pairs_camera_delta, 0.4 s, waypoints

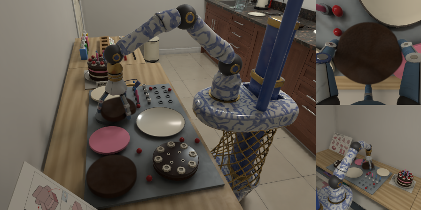R -177 16 1025, -3 84 55, -30 52 -80, 142, tips 0 -79 146, 69 40 146, -69 39 146. Base. Camera 645, 2 -84 -55

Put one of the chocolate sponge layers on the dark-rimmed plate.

position x=+97 y=+8 z=-12 rotation rx=-0.2 ry=-0.3 rz=-0.8 grip=-15 thumb thumb_x=+0 thumb_y=+2 thumb_z=+1 index index_x=-3 index_y=-2 index_z=+1 middle middle_x=+3 middle_y=-1 middle_z=+1 | base forward=+0 left=+0 turn_left=-0.1
